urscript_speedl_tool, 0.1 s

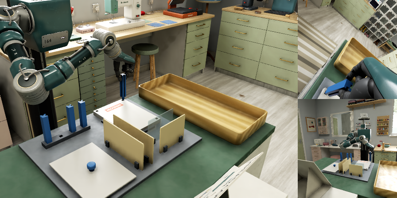R -100 503 1129, 1 100 -2, 69 1 72, 7, tips 17 30 124, 16 60 126, 7 45 63, -10 43 56, -22 42 51. Base. Camera 650, 1 47 88, 100 -3 0

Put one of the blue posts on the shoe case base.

speedl(in_tool([0.001, 0.001, 0.018, 0.00, 0.00, 0.00]), a=5)
rq_move(255)
set_thumb([0.000, 0.000, 0.000])
set_index([0.000, 0.000, 0.000])
set_middle([0.000, 0.000, 0.000])
set_ring([0.000, 0.000, 0.000])
set_little([0.000, 0.000, 0.000])
set_base([0.000, 0.000, 0.00])
